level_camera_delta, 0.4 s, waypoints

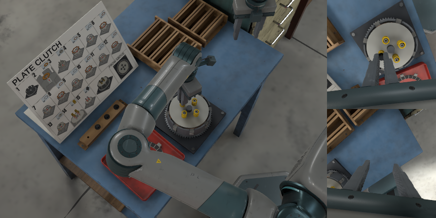R 288 1162 861, 0 100 0, 99 0 11, 60. L 69 1246 652, 0 100 0, 50 0 -86, 11. Camera 2140, 0 90 44, 100 0 0

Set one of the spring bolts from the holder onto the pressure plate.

R500500500500500500500 L499500500500611500497
